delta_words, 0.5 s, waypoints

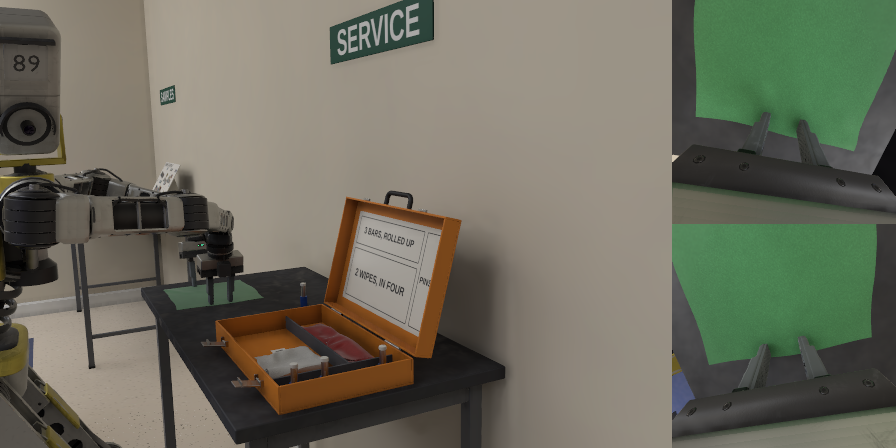R -314 435 1574, -8 98 16, 90 0 44, 40. L -400 435 1758, 7 99 -15, -90 0 -44, 38. Base. Camera 450, 0 16 99, 100 3 0

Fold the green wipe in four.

R down 4 tipnear 1 cw 1 close 8 L left 1 down 5 near 1 tipaway 0 close 6 B500500500
